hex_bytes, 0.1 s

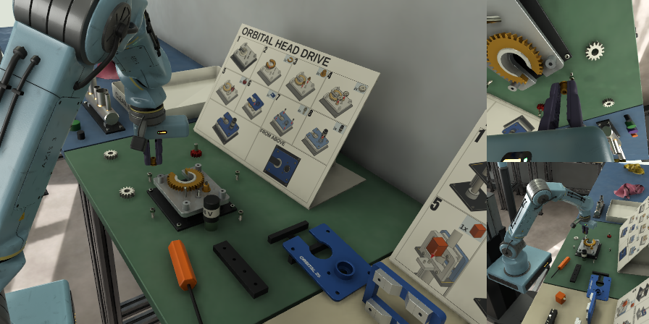R -165 470 770, 0 100 0, -97 0 -23, 11. Base. Camera 542, 3 52 85, 100 -5 0

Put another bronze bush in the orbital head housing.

8E67797BF8017FA80FFEE800800800
